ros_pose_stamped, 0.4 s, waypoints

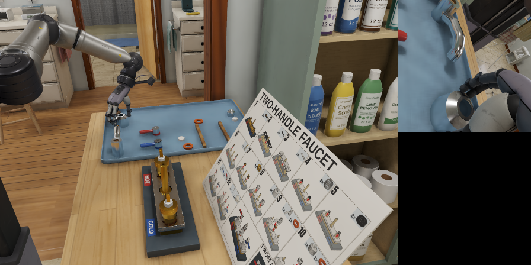R 334 -368 912, -1 0 -100, -69 72 1, 62, tips 12 2 105, 20 77 106, 5 77 105, -9 34 56. Base. Camera -715 -450 1438, 85 -16 -50, -19 -98 -1
pose: {position: {x: 0.3341, y: -0.3684, z: 0.9117}, orientation: {x: 0.374, y: -0.928, z: -0.002, w: 0.002}}
gripper: {position: 0.0616}
thumb: {thumb_x: 0.0122, thumb_y: 0.0025, thumb_z: 0.1048}
index: {index_x: 0.0198, index_y: 0.0766, index_z: 0.1055}
middle: {middle_x: 0.0053, middle_y: 0.0769, middle_z: 0.1052}
ring: {ring_x: -0.0086, ring_y: 0.0339, ring_z: 0.0559}
base: {forward: 0.0000, left: 0.0000, turn_left: 0.000}

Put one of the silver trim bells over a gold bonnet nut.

pose: {position: {x: 0.3324, y: -0.3679, z: 0.9106}, orientation: {x: 0.374, y: -0.928, z: -0.001, w: 0.002}}
gripper: {position: 0.0620}
thumb: {thumb_x: 0.0123, thumb_y: 0.0023, thumb_z: 0.1048}
index: {index_x: 0.0198, index_y: 0.0768, index_z: 0.1055}
middle: {middle_x: 0.0053, middle_y: 0.0771, middle_z: 0.1053}
ring: {ring_x: -0.0086, ring_y: 0.0340, ring_z: 0.0554}
base: {forward: 0.0000, left: -0.0002, turn_left: 0.000}
